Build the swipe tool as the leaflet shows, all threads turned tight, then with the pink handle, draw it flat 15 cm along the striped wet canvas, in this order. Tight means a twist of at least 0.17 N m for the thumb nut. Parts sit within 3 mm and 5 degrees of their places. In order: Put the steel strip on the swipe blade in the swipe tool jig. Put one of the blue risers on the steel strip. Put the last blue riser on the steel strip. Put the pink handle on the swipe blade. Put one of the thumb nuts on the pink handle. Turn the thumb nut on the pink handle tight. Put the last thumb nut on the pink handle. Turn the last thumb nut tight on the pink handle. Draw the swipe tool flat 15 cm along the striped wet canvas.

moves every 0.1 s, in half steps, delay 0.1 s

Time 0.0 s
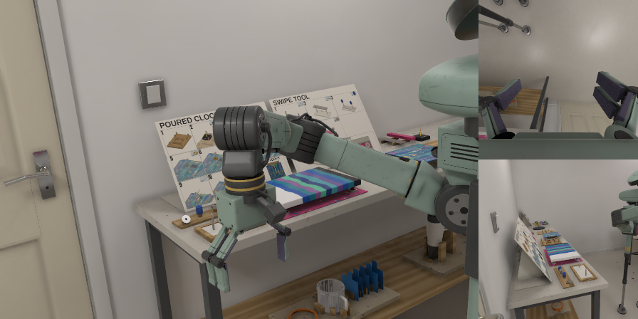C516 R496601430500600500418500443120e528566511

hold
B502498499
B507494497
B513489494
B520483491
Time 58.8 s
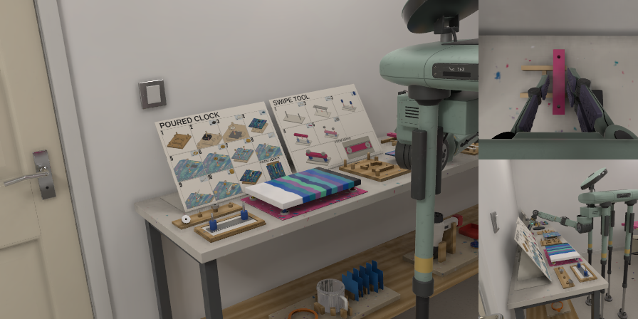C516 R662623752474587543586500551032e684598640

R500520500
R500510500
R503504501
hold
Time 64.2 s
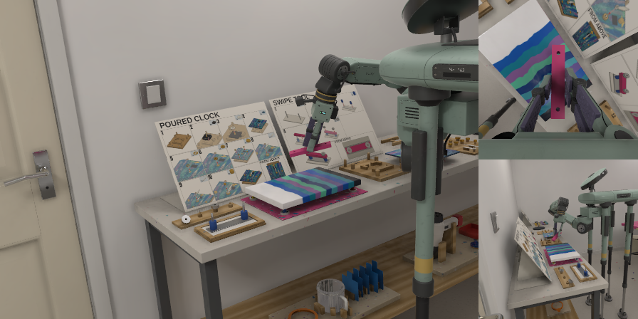C516 R546597617469594516510486599023e637561657

R415498425495486510500e381510509
R416498427495486510500e388504498
R416502427495484508500e382520494
R419508428495480508500e391526489
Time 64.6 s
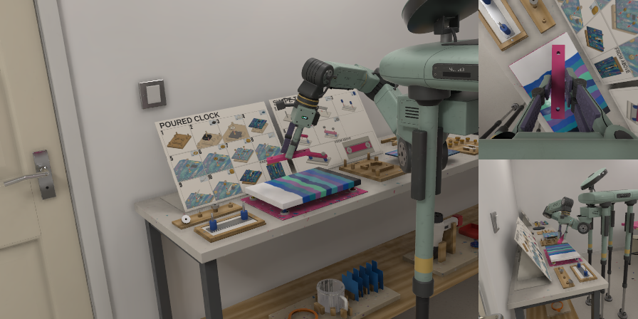C516 R527596601462592510500490599023e611562659

R419516428494476507500e406520485
R419520428494474507500e417516480
R417526429491472505500e422526481
R418532433491468505500e426536481
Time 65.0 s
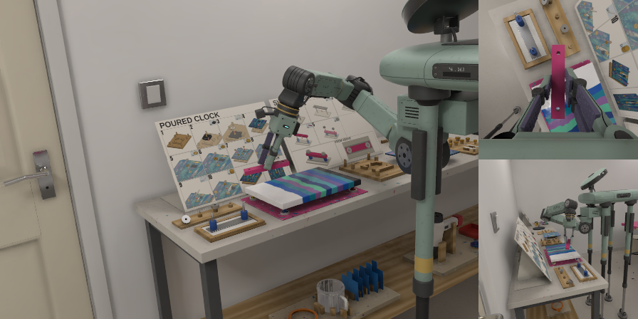C516 R510599585458591499484493598023e589566655

R421536434491466505500
R427536438492468507500
R436534445492472507500
R446532454494476507500
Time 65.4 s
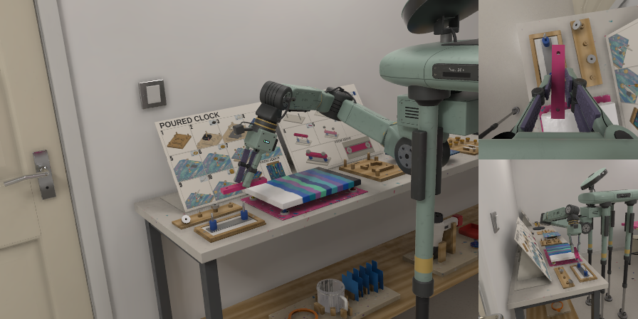C516 R493607571458589484462498592023e573574650

R459526466496482506500
R470522477495488504500
R480514488497494503500
R492508495499496503500
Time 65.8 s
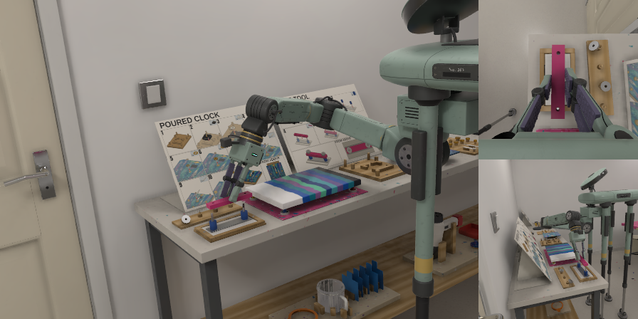C516 R484613562458587475449500586023e565580647

R497504499
hold
hold
hold
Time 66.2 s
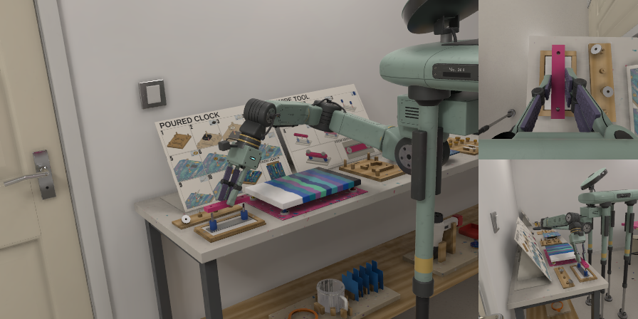C516 R483614562457586474448500585023e564581647

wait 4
R500502500
R500506500
R500506500
R500508500
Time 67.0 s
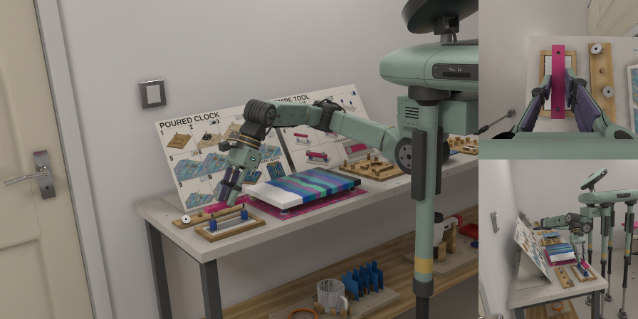C516 R483615562457586474448500585023e564581647

R500510500
R500510500
R502510499
R502510499
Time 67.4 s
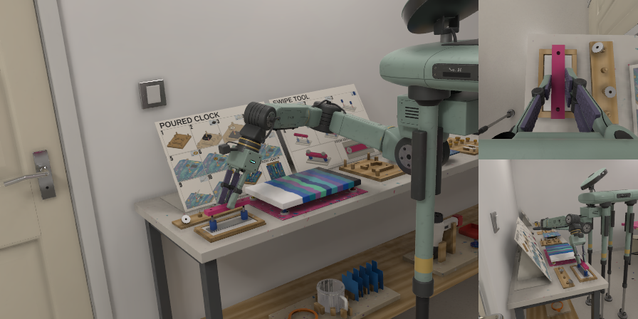C516 R483617562457586474448500585023e564582647

R500510500
R500510500
R500512500
R500512500
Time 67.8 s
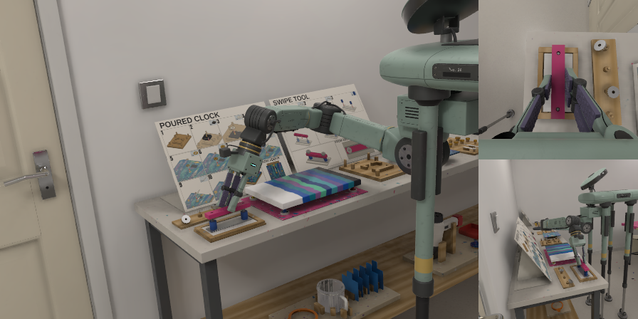C516 R483619562457586474448500585023e564583647

R500510500
R500510500
R501510502
R501508502
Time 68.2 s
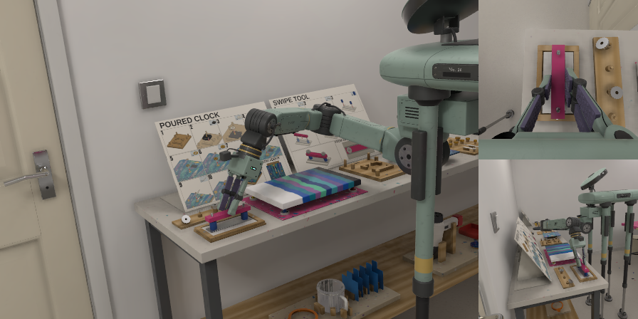C516 R483621562457586474448500585023e564584647

hold
hold
R500502500502500499513
hold
hold
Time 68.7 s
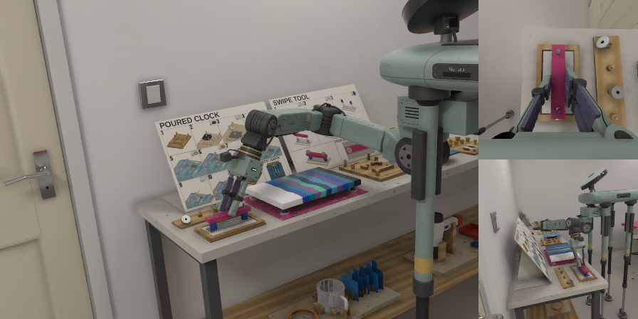C516 R483622562457586474448500585023e565585648

hold
hold
hold
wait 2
R500494500
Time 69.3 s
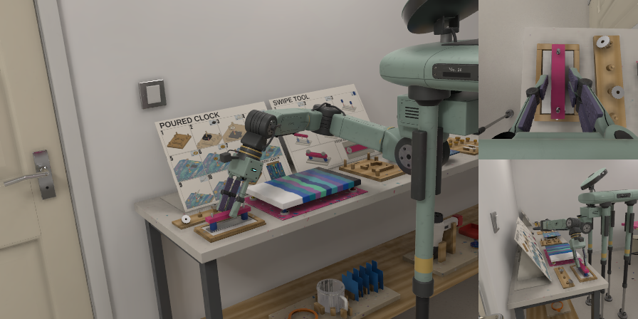C516 R483622562457587474448500585036e564584647

R498486501
R496476506501500497500
R494472513502500493510
R489468521506500489500
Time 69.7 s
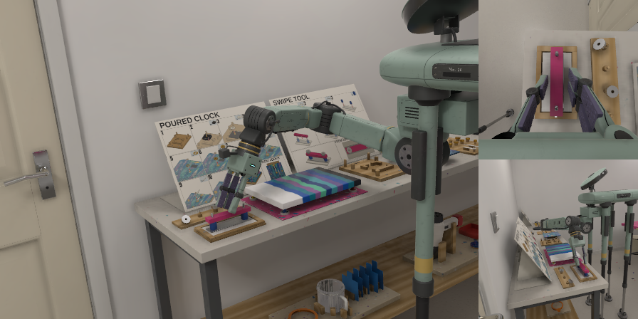C516 R482618563458587475448500585036e564583647

R484466532511500483500
R482470541513500478500
R476476550515502473500
R473490558519502471500
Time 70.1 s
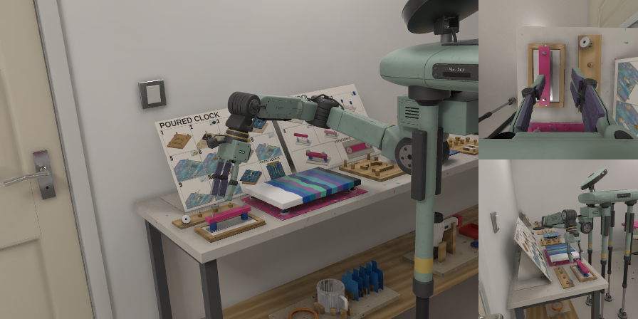C516 R479612570471594482448501585046e561577643

R474502559519500471500
R476514559517500472500
R477518552517500476500
R482520541512500482500
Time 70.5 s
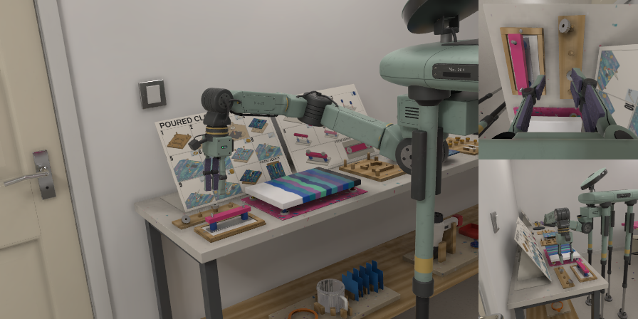C516 R473613583492599494448501585046e554572634

R486520531508502488500
R493516520506502493500
R495512510
hold
